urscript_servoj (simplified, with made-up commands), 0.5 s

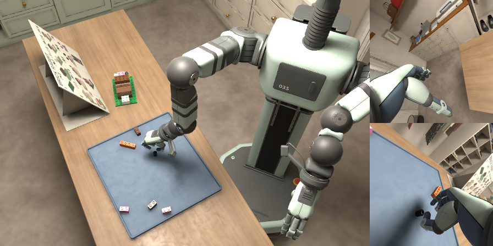R joints 113 19 -2 117 40 21 70, 368 -420 50, -1 0 -100, 19 -98 -1, 10, tips 14 23 90, 15 56 91, 6 36 62, -8 33 55. L joints 152 4 32 94 33 -22 -2, 571 92 390, 0 0 -100, -100 0 0, 81, tips 13 10 103, 18 -89 104, 3 -89 105, -11 -90 102. Torso joints 794. Base. Camera 996 -12 1280, -53 -23 -82, -41 91 0
right: servoj([1.9772, 0.3264, -0.0308, 2.0495, 0.6993, 0.3612, 1.2159])
right: rq_move(222)
right: set_thumb([0.014, 0.023, 0.090])
right: set_index([0.015, 0.056, 0.091])
right: set_middle([0.006, 0.036, 0.062])
right: set_ring([-0.008, 0.033, 0.055])
left: servoj([2.6533, 0.0738, 0.5507, 1.6384, 0.5692, -0.3787, -0.0401])
left: rq_move(0)
left: set_thumb([0.013, 0.010, 0.103])
left: set_index([0.018, -0.089, 0.104])
left: set_middle([0.003, -0.089, 0.105])
left: set_ring([-0.011, -0.090, 0.102])
set_torso([0.794])
set_base([0.000, 0.000, 0.0000])

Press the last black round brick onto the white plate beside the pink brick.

right: servoj([1.9185, 0.3242, -0.0214, 2.0116, 0.6933, 0.3755, 1.2268])
right: rq_move(221)
right: set_thumb([0.014, 0.024, 0.091])
right: set_index([0.014, 0.055, 0.091])
right: set_middle([0.005, 0.036, 0.062])
right: set_ring([-0.008, 0.034, 0.055])
left: servoj([2.6527, 0.0735, 0.5505, 1.6375, 0.5691, -0.3791, -0.0403])
set_base([0.000, 0.000, -0.0005])
